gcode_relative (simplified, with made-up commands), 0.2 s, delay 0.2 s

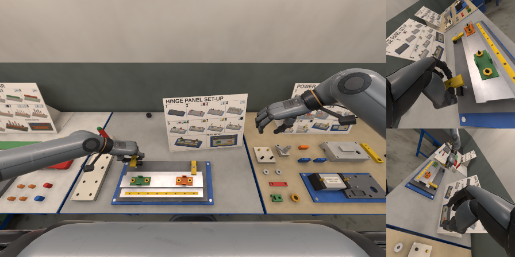R 419 -285 281, 0 0 -100, 18 98 0, 38, tips 17 20 123, 26 74 125, 6 74 124, -15 73 121. L 384 276 96, 1 1 -100, -34 94 0, 9, tips 17 -28 107, 25 -62 109, 6 -45 64, -14 -43 56. Base. Head 0 52. Camera 126 0 665, 61 0 -79, 0 -100 0

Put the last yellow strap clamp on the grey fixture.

T1 G91 G1 X0.0 Y0.0 Z0.0 A0.0 B0.0 C0.0 S37.4
T2 G91 G1 X-2.4 Y-2.8 Z-1.4 A0.1 B0.1 C-1.0 S0.0
